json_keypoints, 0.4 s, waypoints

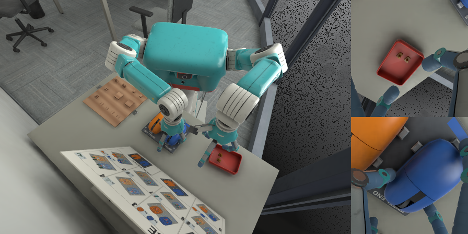R 546 19 27, 0 0 -100, 47 88 -1, 54, tips 0 -32 122, 78 0 120, 0 35 122, -78 0 120. L 593 174 130, -1 0 -100, -46 -89 0, 43, tips 0 28 111, 96 0 108, 0 -28 111, -94 0 111. Base. Camera 844 75 644, -53 -8 -84, -18 98 2
{"right": {"points": [546.2, 20.0, 147.2, 528.4, -13.0, 27.4, 562.8, 52.0, 27.0], "thumb": [0.0, -31.8, 121.6], "index": [78.1, 0.0, 120.4], "middle": [0.0, 35.1, 122.1], "ring": [-78.2, 0.0, 120.1]}, "left": {"points": [594.3, 173.3, 249.6, 579.0, 145.5, 129.7, 607.6, 201.5, 129.5], "thumb": [0.0, 28.2, 111.4], "index": [96.4, 0.0, 108.2], "middle": [0.0, -28.0, 111.2], "ring": [-93.9, 0.0, 110.6]}, "base": [0.0, 0.0, 0.000]}

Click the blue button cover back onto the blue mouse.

{"right": {"points": [545.0, 17.9, 176.6, 522.7, -23.8, 56.9, 566.2, 58.5, 56.3], "thumb": [0.0, -42.8, 122.6], "index": [90.6, 0.0, 112.5], "middle": [0.0, 44.1, 123.1], "ring": [-91.6, 0.0, 112.9]}, "left": {"points": [594.4, 173.4, 249.3, 579.0, 145.6, 129.4, 607.7, 201.6, 129.3], "index": [96.3, 0.0, 108.9], "middle": [0.0, -27.9, 111.1], "ring": [-97.0, 0.0, 107.6]}}
